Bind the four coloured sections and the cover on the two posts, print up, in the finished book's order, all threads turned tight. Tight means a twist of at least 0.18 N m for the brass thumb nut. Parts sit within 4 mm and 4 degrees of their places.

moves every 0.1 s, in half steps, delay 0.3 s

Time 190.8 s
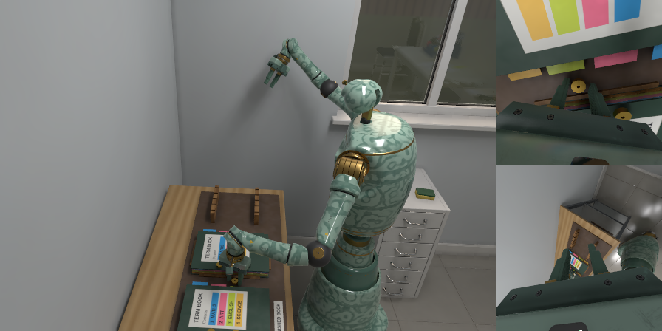C531 R530670733452582468568558545034e608672732 L497790517500600500409500542036e568736503

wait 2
L502468501e499492494
L500438500e495478482
L498418499497498505500e493464471
L495422497494498508500e496464471
L489452495489498517500e505488486
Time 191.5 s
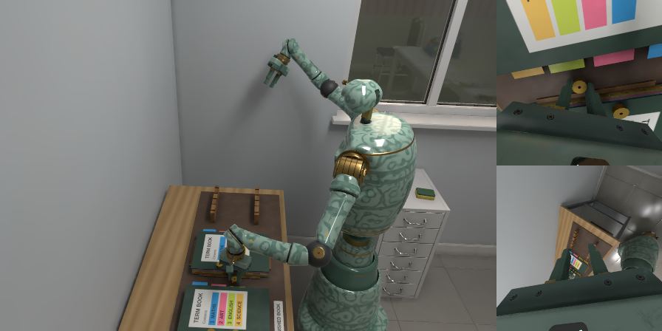C531 R530670733452582468568557545034e608672732 L497786517500600500409500542025e568735502

L482488495483496525500
L479514498479492527500
L477522502477490528500
L478520507476488525500
L479514513475484522500
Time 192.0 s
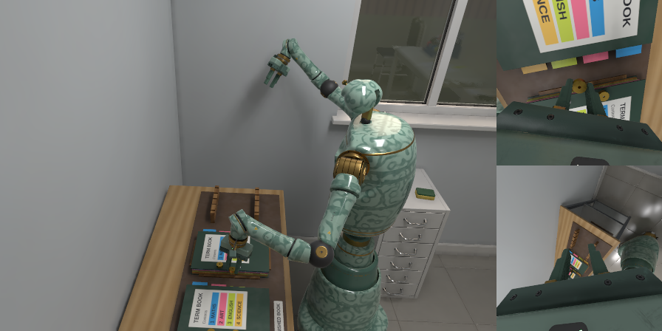C531 R530670733452582468568558545034e608672732 L494774516486598490409491540025e568731498

L483502522477478516500
L491490530481472507500
L506480538493472496500e469532561
L517474538508474488500e474528560
L526476532520482485500e483510529
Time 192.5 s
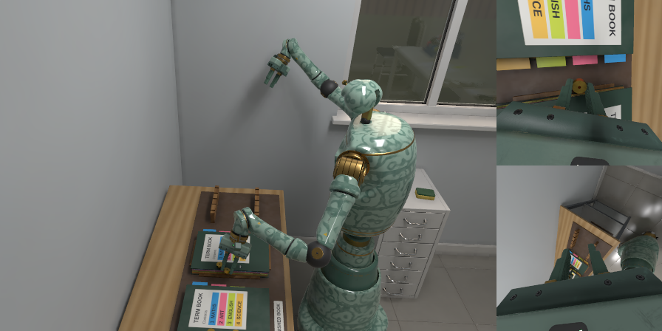C531 R530670733452582468568557545034e608672732 L488778519473590466406483529025e568738504

L531482521527490482500e490486491
L535488512531496482500e498470460
L536490507533498484500e507462447
L534490504532498485500e511462447
L531492501527500489500e514466454
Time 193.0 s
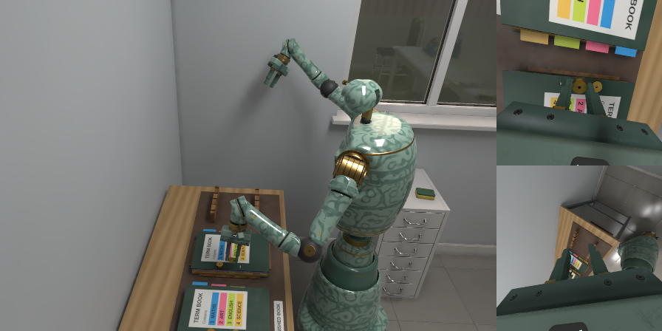C531 R530670733452582468568558545034e608672732 L494773528489596474401492511025e562741513

L524494500523502491500
L519496501517494492500
L510496500509458497500
L506498499504422498500e501482484
L503500499503402499500
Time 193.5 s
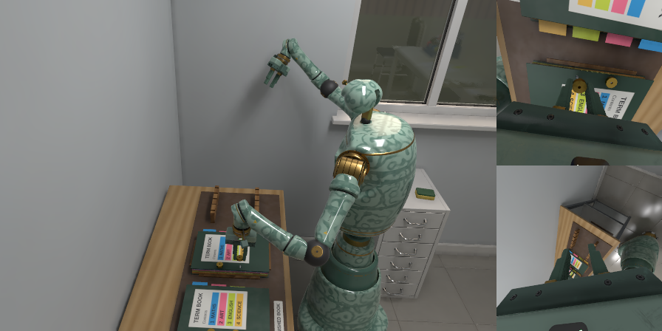C531 R530670733452582468568558545034e608672732 L501771529499600497400499509025e566734502

L500500500502398501500e498482484
L500500500500398500500
L502498501501398498500e496482488
L501498498500396500500
L501498498502396501500e498482489
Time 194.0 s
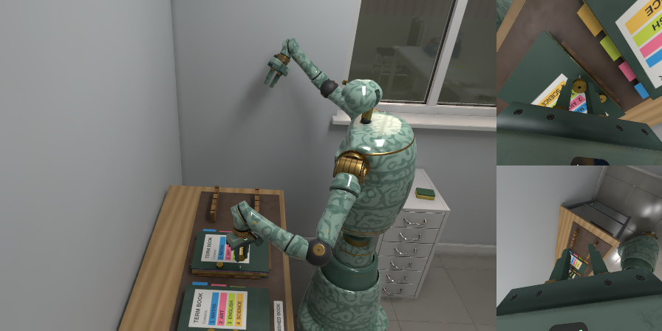C531 R530670733452582468568558545034e608672732 L502771528500600500421500439025e566729497

L500498500502398501500
L502500501503398499500e497482491
L502500501501398498500
L501498498500396500500e496482492
L500498500500396500500
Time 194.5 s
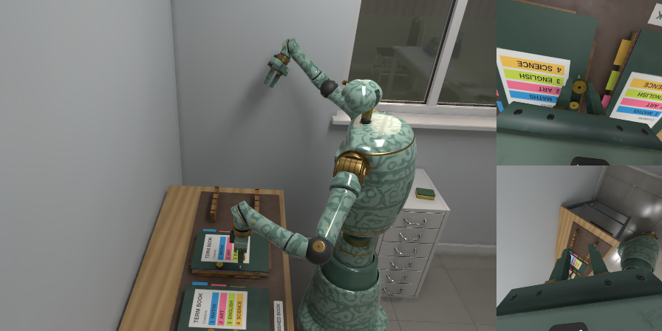C531 R530670733452582468568558545034e608672732 L502771528500600500501500400025e565724494

L500498500500396500500e496484492
L502498501500396500500
L502498501502404501500e498484492
L501498498502438501500
L501500498
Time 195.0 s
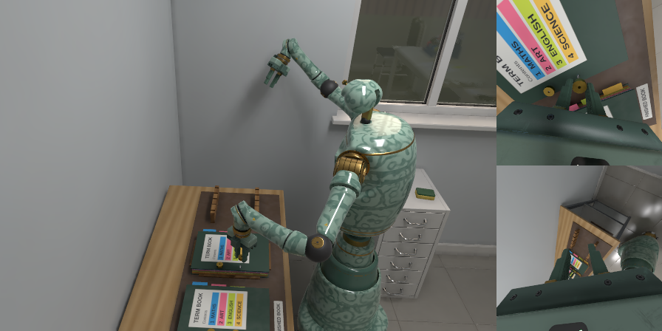C531 R530670733452582468568558545034e608672732 L502771528500600500581500442025e564719491

hold
hold
L500498500500500500500
hold
hold
hold
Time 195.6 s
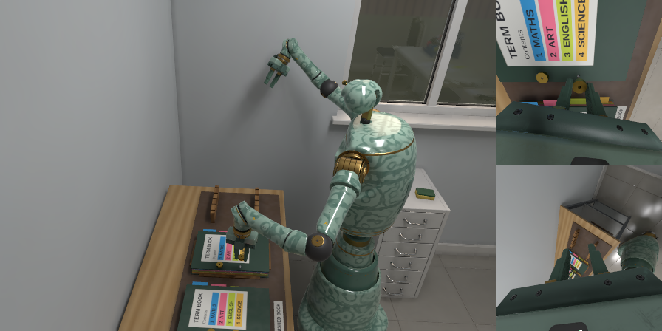C531 R530670733452582468568558545034e608672732 L502771528500600500597500475025e564716490

L498518496
L496536495
L496540495
L498530499
L500518500
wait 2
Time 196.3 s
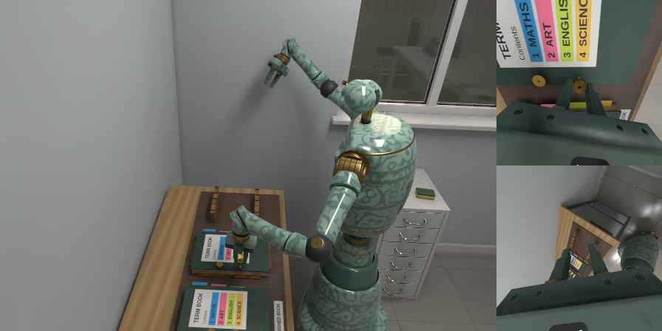C531 R530670733452582468568558545034e608672732 L501776528500600500597500475025e564720492

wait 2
L501502498
L501504498
L501508498
L501510498
L500500500
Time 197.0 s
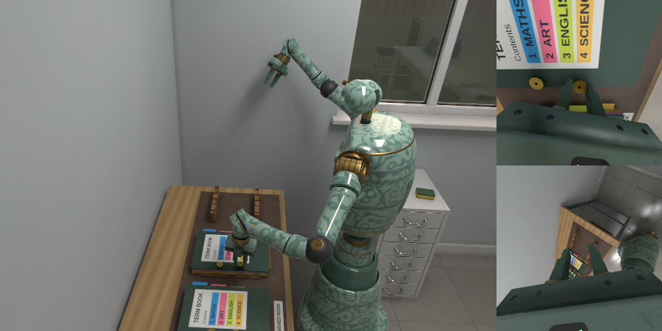C531 R530670733452582468568558545034e608672732 L501779527500600500597500475025e565722493

hold
hold
hold
hold
hold
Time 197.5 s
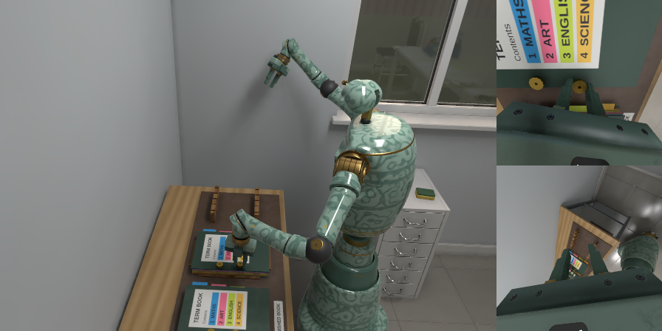C531 R530670733452582468568557545034e608672732 L501779527500600500597500475025e565721493

L503478499
L503460499
L501452498
L501462498
L500476500
hold
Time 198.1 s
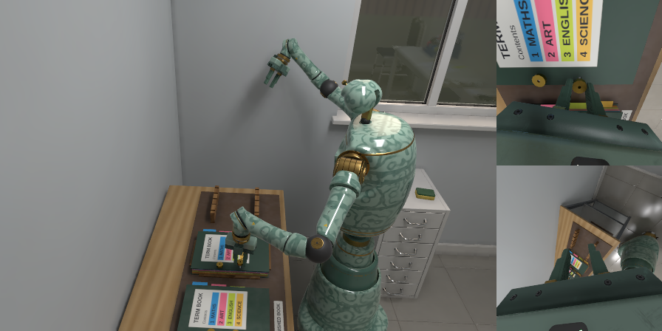C531 R530670733452582468568558545034e608672732 L501775527500600500597500475025e564718491

hold
hold
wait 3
L503520499e504520508
L503540499e508534513
L502544501e507534514
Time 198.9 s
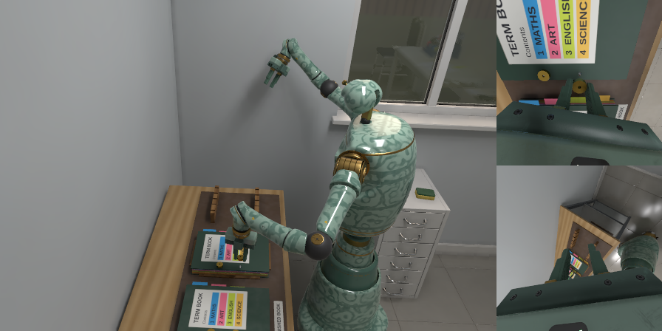C531 R530670733452582468568558545034e608672732 L501770527500600500597500475025e563714490

L502532501e505524511
L502518501
hold
hold
L501498498
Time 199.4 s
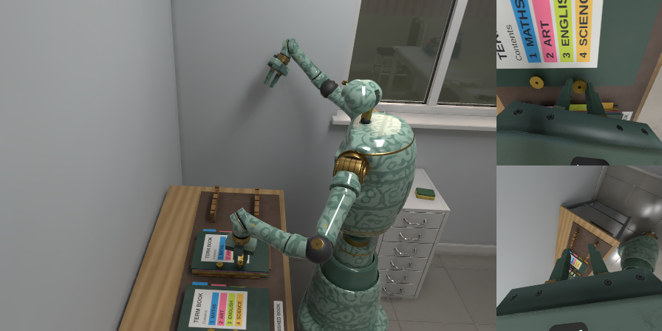C531 R530670733452582468568558545034e608672732 L502779527500600500597500475025e565721492

hold
L498500499
L497502501
L498506499
L500508500
L501514498
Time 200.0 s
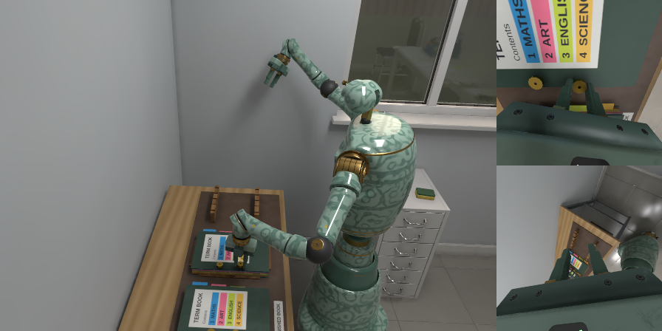C531 R530670733452582468568558545034e608672732 L501779527500600500597500475025e565721492

L500500500
hold
hold
hold
hold
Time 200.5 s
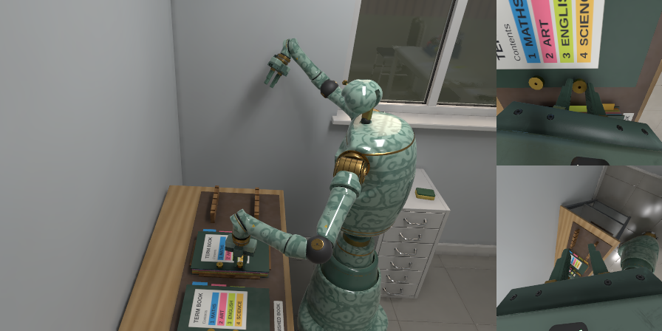C531 R530670733452582468568558545034e608672732 L501779527500600500597500475025e565722493

hold
L503480499
L503460499
L501454498
L500462500
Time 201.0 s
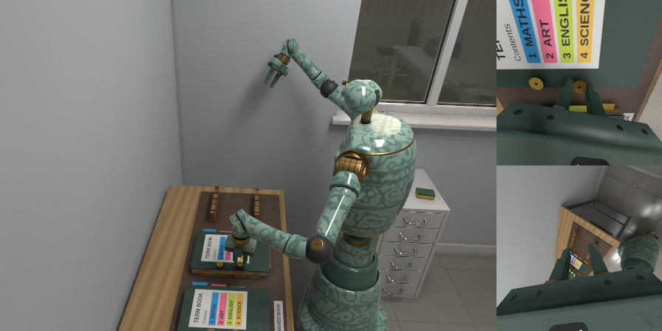C531 R530670733452582468568558545034e608672732 L501779527500600500597500475025e565721493

L500476500
hold
hold
hold
hold
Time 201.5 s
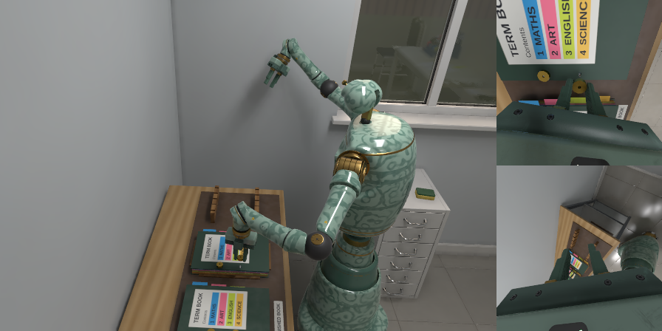C531 R530670733452582468568558545034e608672732 L501770527500600500597500475025e563715490

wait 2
L501520498e504520508
L503540499e508534513
L502544501e507534514
L502532501e505524511
L500516500
L503506499
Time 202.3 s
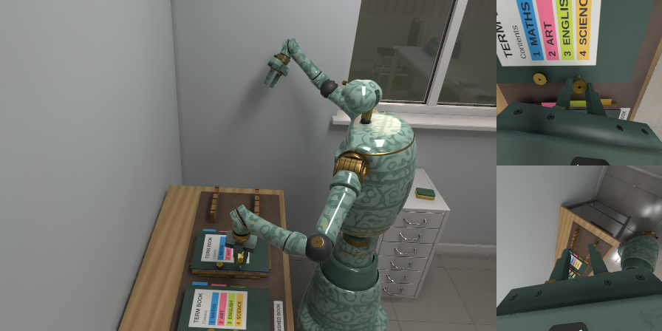C531 R530670733452582468568558545034e608672732 L501776527500600500597500475025e564718491

hold
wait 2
L499500502
L497504501
L500506500
L500500500
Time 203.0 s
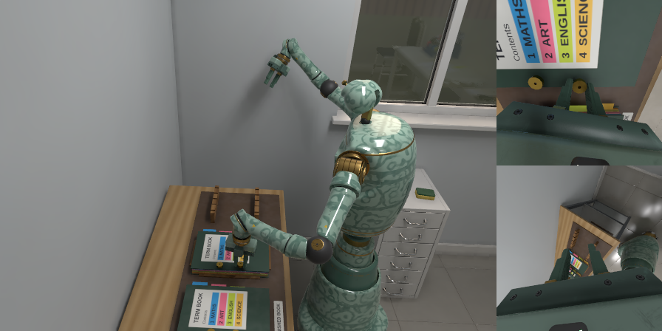C531 R530670733452582468568558545034e608672732 L502779527500600500597500475025e565721492

hold
hold
hold
hold
hold
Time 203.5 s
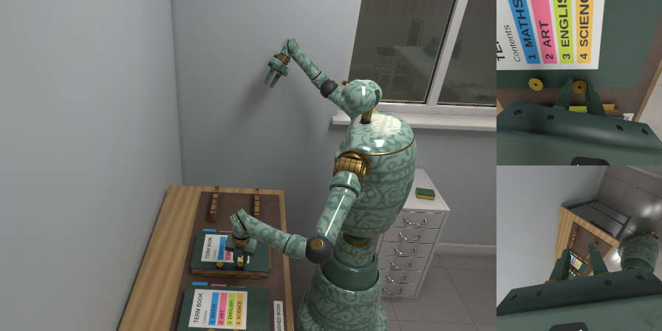C531 R530670733452582468568558545034e608672732 L501779528500600500597500475025e565722493

L501496498
L501478498
L500460500
L500456500
L501462498
L501478498
hold
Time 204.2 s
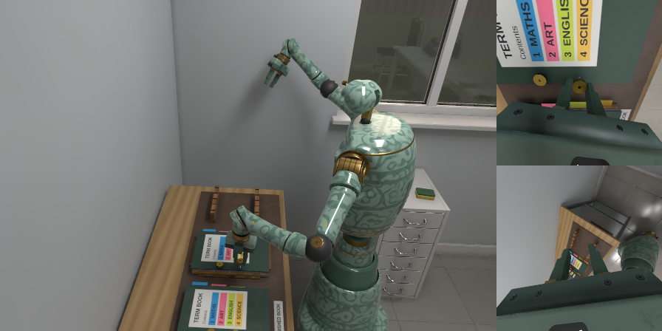C531 R530670733452582468568558545034e608672732 L501774528499600500597500475025e564718491

L500498500
hold
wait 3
L500520500
L501538498e508534513
L503542499
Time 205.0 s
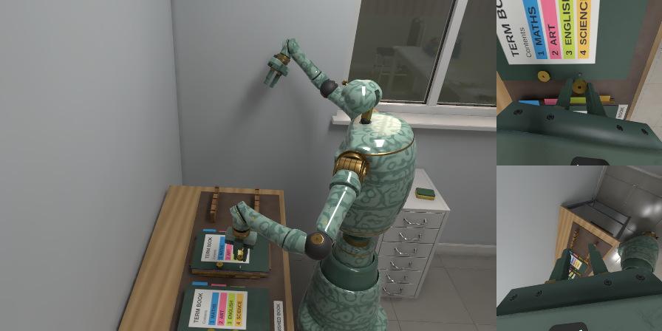C531 R530670733452582468568558545034e608672732 L501770527500600500597500475025e563715490

L502532501
L500518500
hold
hold
hold
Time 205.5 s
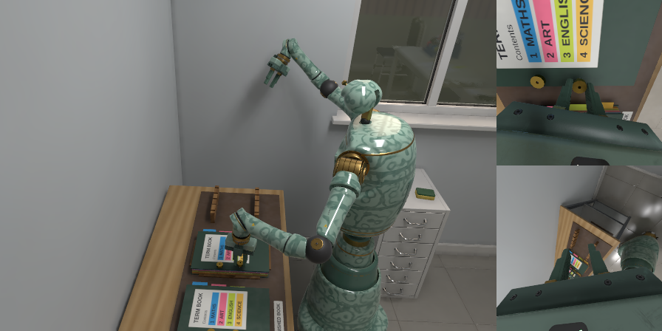C531 R530670733452582468568558545034e608672732 L501778527500600500597500475025e564720492

hold
L503502499
L503504499
L502508501
L502510501
L500500500
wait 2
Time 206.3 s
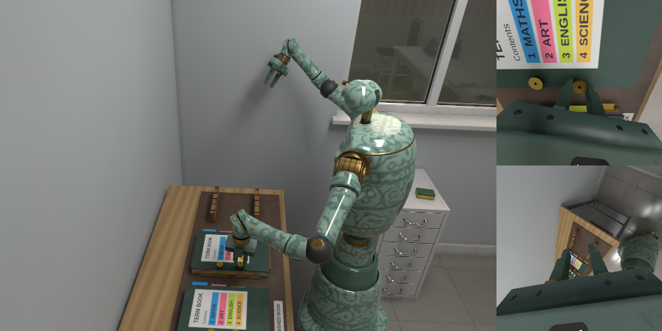C531 R530669733452582468568558545034e608672732 L501779527500600500597500475025e565721492

hold
hold
hold
L502478501
L502460501
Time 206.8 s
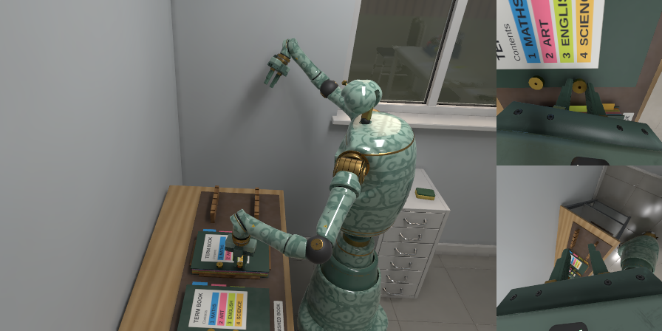C531 R530670733452582468568558545034e608672732 L501779527500600500597500475025e565721492

L500454500
L501462498
L501476498
hold
hold
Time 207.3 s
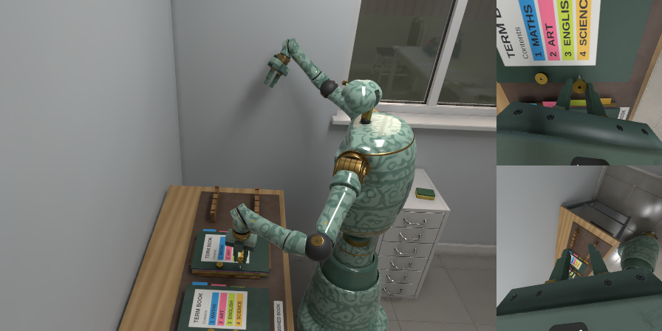C531 R530670733452582468568558545034e608672732 L501772528500600500597500475025e564717490

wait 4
L500516500e502520508
L501534503
L501538503
L500528500
L500516500
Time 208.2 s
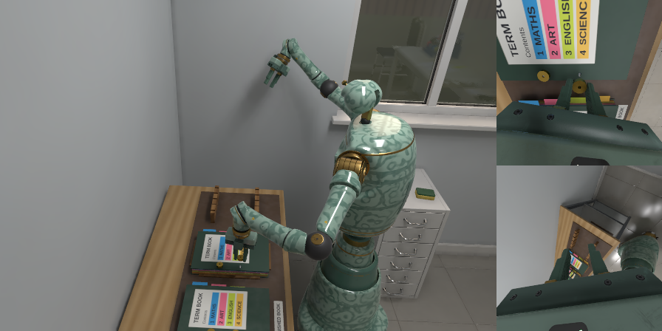C531 R530670733452582468568558545034e608672732 L501771527500600500597500475025e563716490

hold
hold
hold
hold
L503502499
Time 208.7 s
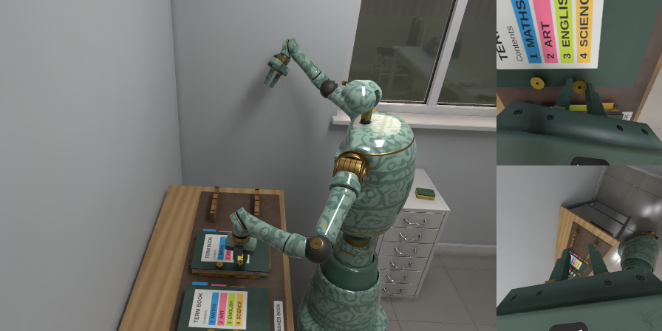C531 R530670733452582468568558545034e608672732 L501778528500600500597500475025e564720492

L501504498
L500506500
L500506500
L502508501
L502510501
L500512500
L500508500
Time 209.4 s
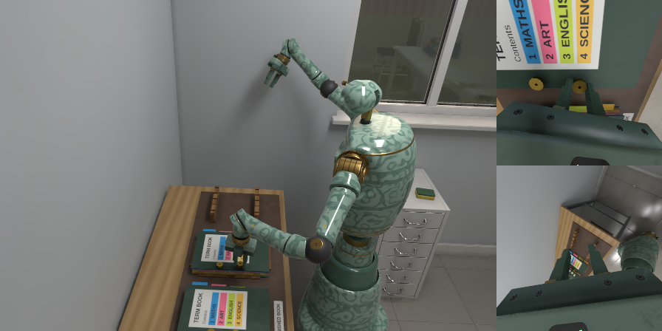C531 R530670733452582468568558545034e608672732 L501779528500600500597500475025e564721492

L500498500
hold
hold
hold
hold
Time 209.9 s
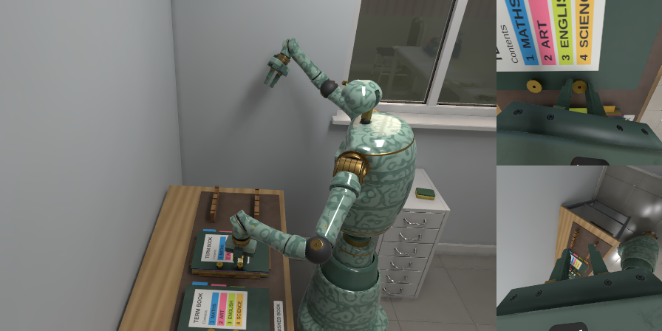C531 R530670733452582468568558545034e608672732 L501781528500600500597500475025e564722493

hold
L501500498500544500500
L501500498500590500500e502508504
L501500498500612500500
L501500498499610502500e504510505
L501500498499612502500
L501500498499612502500e504512505
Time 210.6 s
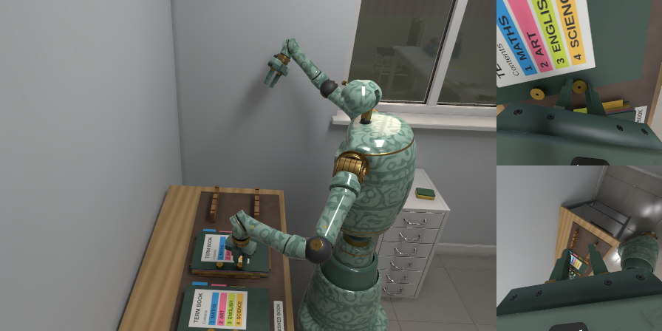C531 R530670733452582468568558545034e608672732 L501781528500600500585500447025e565722493

L502500497500612500500
L502500497498612499500e504512505
L502500497497614501500
L502500494499614502500e504510505
L502500494497612501500
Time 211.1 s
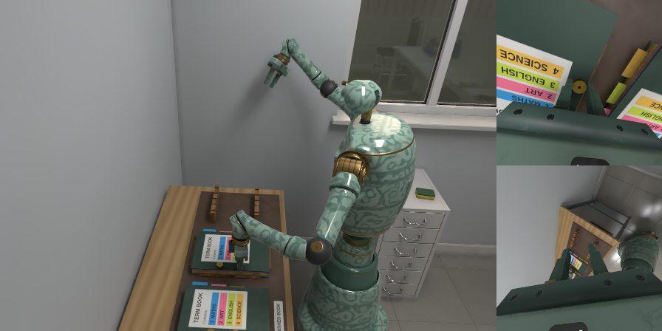C531 R530670733452582468568558545034e608672732 L501781528500600500501500400025e565725494

L502500494497612501500e503510507
L500500493497614501500
L500500493496612502500e504510505
L500500493496612502500
L498500492498612503500e504510505
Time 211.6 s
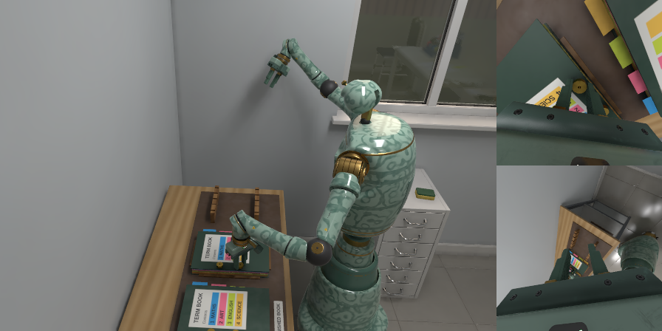C531 R530670733452582468568558545034e608672732 L501781529500600501415501447025e566727496

L498500492498614503500
L498500492498614503500e504510508
L497500491498612503500
L496500492498612503500e503510507
L496500492498612503500e503512507
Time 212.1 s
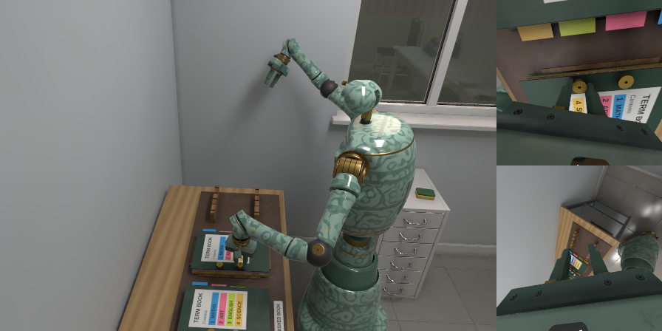C531 R530670733452582468568558545034e608672732 L502781529501600501410500543025e567730497

L496500492498612503500e503510507
L494500494498612503500e503508507
L494500494498614503500e503510507
L496500495499612502500e503510507
L496500495499606502510
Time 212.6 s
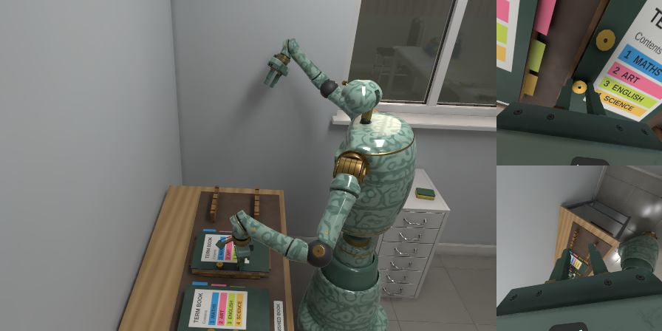C531 R530670733452582468568558545034e608672732 L502781528501600501489500599025e567732499

L496500495499568502509
hold
hold
L502498501500492500500
L500498500500454500500e500502500
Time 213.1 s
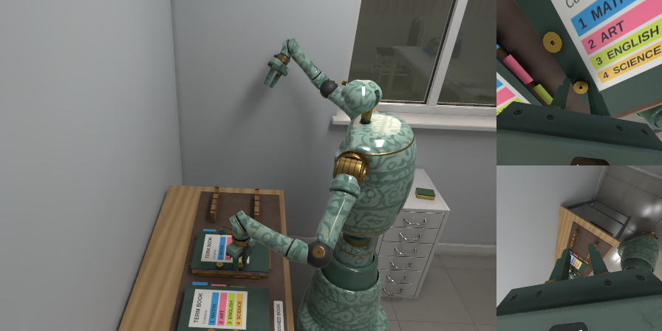C531 R530670732452582468568558545034e608672732 L501781528500600500571500571034e567733500

L500500500500412500500
L500500500500388500500e501494496
L501498498500384500500
L502498501502384501500e499494494
L502500501500384500500
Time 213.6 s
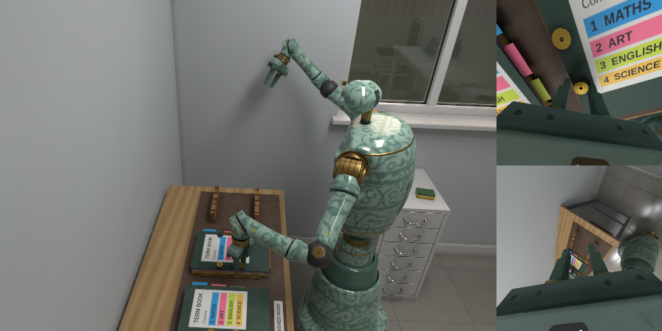C531 R530670733452582468568558545034e608672732 L501781528500600500547500588034e567733499

L500500500500384500500e498494496
L500498500500384500500
L503500499502384501500e501494496
L501500498500384500500
L500500500501384498500e498492496
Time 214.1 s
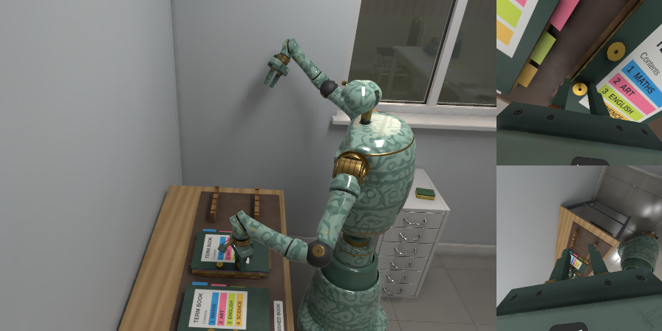C531 R530670733452582468568558545034e608672732 L501781528500600500447500585034e567731498

L500498500501384498500
L502498501502384501500e499494494
L502498501500384500500
L500500500500384500500e498494496
L500498500500384500500
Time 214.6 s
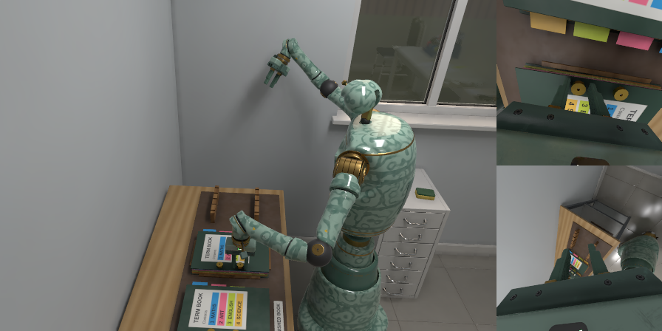C531 R530670733452582468568558545034e608672732 L501781528500600500400500497034e566728496

L503500499502384501500e499494497
L501498498503386499500
L500500500503384499500e498492496
L500500500500384500500
L502500501500384500500e498492496
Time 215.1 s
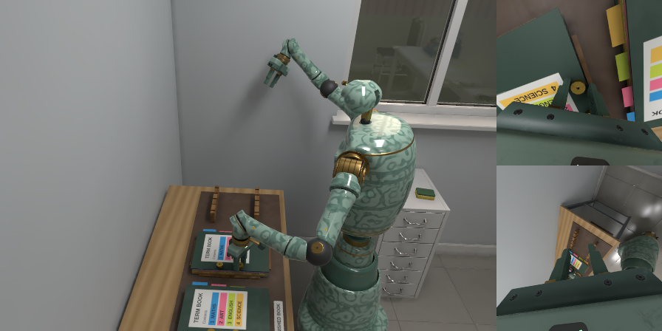C531 R530670733452582468568558545034e608672732 L501781528500600499453499412034e566726495

L500498500500384500500
L502498501503384499500e498494496
L501498498503384499500
L501500498500382500500e498492496
L500500500500392500500
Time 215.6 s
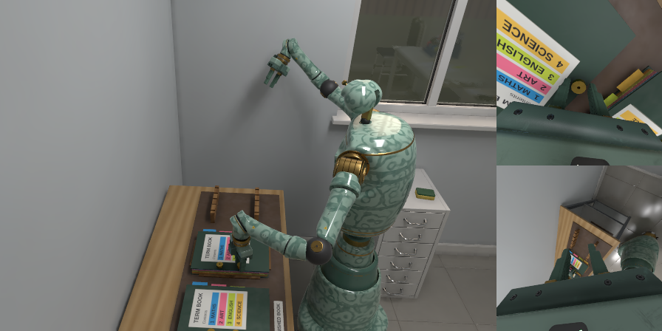C531 R530670733452582468568558545034e608672732 L501781528500600500552500414034e565724494

L500498500500430500500
hold
hold
hold
L502498501500500500479
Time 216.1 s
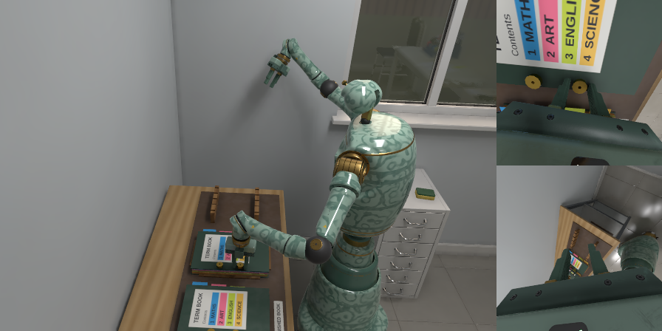C531 R530670733452582468568558545034e608672732 L501781528500600500599500489034e564721493

L502498501500508500500
L502498501500546500500e503508502
L502498501500588500500
L502498501500612500500e504512505
L502498501500616500500
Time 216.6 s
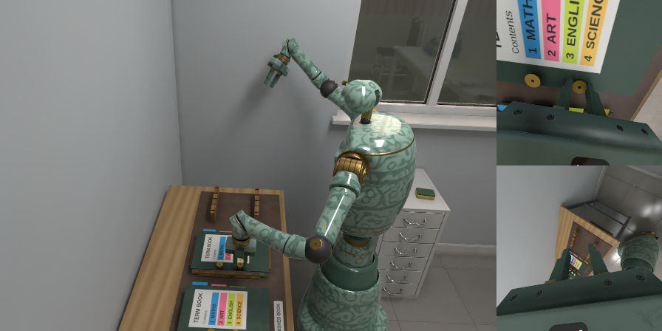C531 R530670733452582468568558545034e608672732 L501781528500600500599500486025e564721493

L503498499500616500500e504512505
L503498499500616500500
L503498499499618502500
L503498499499618502500e507510504
L504498498500616500500
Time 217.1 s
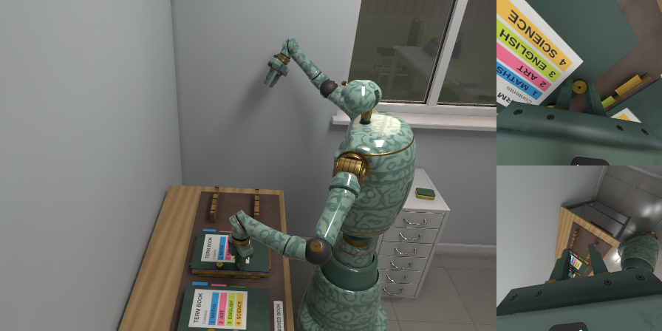C531 R530670733452582468568557545034e608672732 L501781528500600500543500410025e565724494

L504498498498616499500e504510505
L503498495498618499500
L503498495498616499500e504510505
L502498494497616501500
L502498494497616501500e504508505
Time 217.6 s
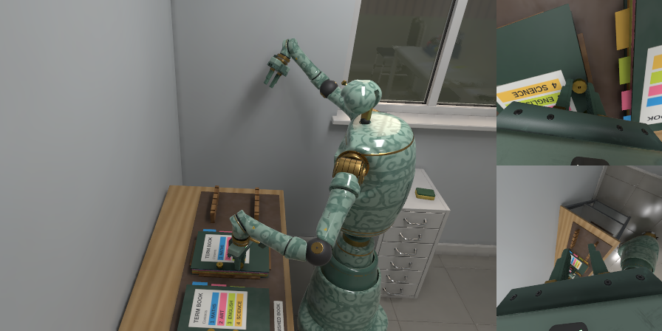C531 R530670733452582468568558545034e608672732 L501781529500600500443500418025e566727495

L502498494497616501500
L500498493499616502500e504510505
L500498493499616502500
L500498493498616503500e504510505
L497498493498616503500
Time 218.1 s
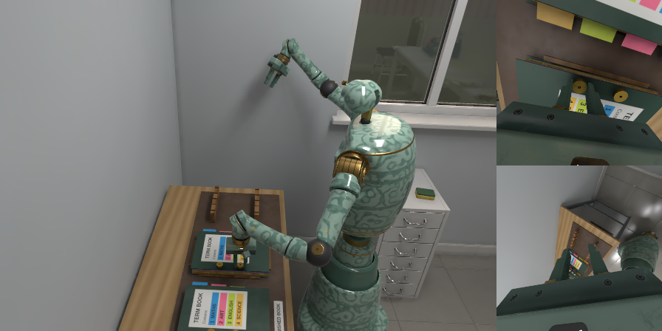C531 R530670733452582468568558545034e608672732 L501781529501600501400501507025e566729497

L497498493498616503500e504510508
L497498493498616503500
L497498493498616503500e506510506
L496498495499616502500
L496498495499610502500e503510507
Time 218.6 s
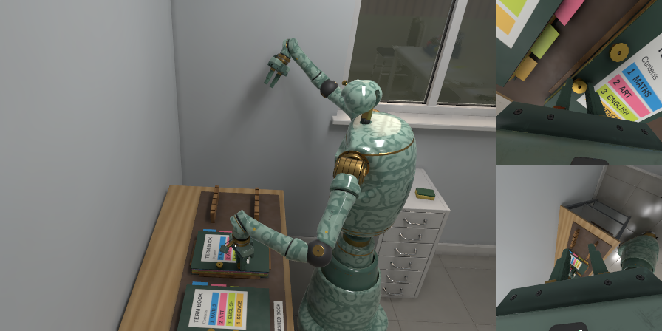C531 R530670733452582468568558545034e608672732 L502781529501600500456500590025e567731498

L496498495499586502500
L497498498499556502500
L497498498501540503500
L497498498501538503500
L497498498499538502500
